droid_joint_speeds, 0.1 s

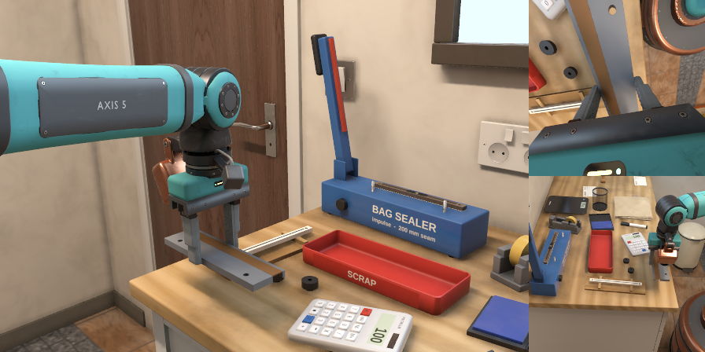R joints -35 -11 108 0 83 -73, 454 280 85, 0 0 -100, -95 -32 0, 57. Base. Camera 246 -423 417, 37 88 -29, 92 -39 -4

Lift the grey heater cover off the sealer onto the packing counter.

[0.00, 0.01, 0.18, 0.00, -0.19, 0.00, 0.57, 0.000, 0.000, 0.00]
